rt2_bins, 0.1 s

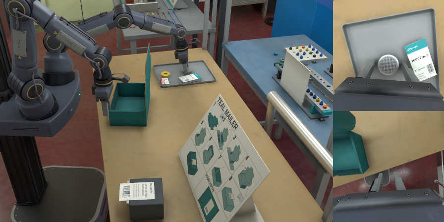R 381 -248 162, 0 0 -100, 0 -100 0, 30. L 689 378 18, 20 0 -98, 0 -100 0, 76. Base. Camera 684 -1432 977, -5 82 -56, 100 6 0

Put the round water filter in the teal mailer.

0 128 128 128 128 128 128 186 128 128 128 128 128 128 135 128 128 128
